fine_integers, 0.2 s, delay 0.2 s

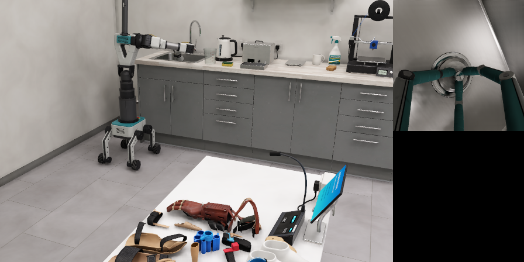R 696 -265 21, 51 2 -86, 46 -85 25, 14, tips 0 -13 198, 12 8 199, -11 7 198. Base. Camera -3189 -1994 930, 87 35 -35, 38 -93 0
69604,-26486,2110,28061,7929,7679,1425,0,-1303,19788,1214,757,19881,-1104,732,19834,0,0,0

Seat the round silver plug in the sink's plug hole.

69560,-26497,1106,28069,7948,7591,0,0,-203,19488,-386,-343,19181,396,-468,19234,-20,5,1
